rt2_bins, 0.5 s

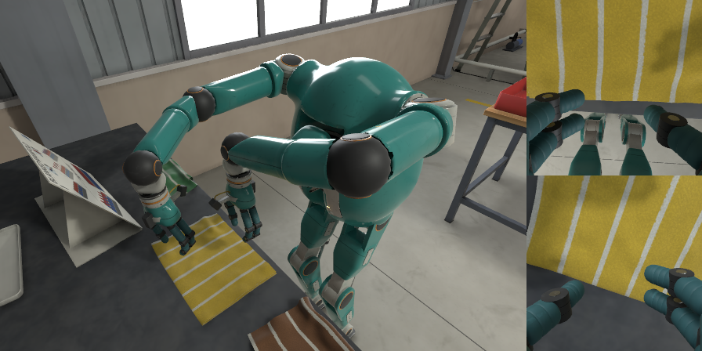R 560 -38 938, -8 -1 -100, -44 90 3, 50, tips 0 -34 145, 12 33 146, -12 33 146. L 398 18 933, 6 2 -100, 4 -100 -2, 50, tips 0 34 145, 12 -33 146, -12 -33 146. Base. Camera 667 527 1513, -45 -67 -59, -81 58 -4

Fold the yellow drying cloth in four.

0 131 151 114 128 133 93 154 128 128 128 128 128 128 128 128 128 133 108 117 132 127 172 154 128 128 128 128 128 128 128 128 128 128 128 128
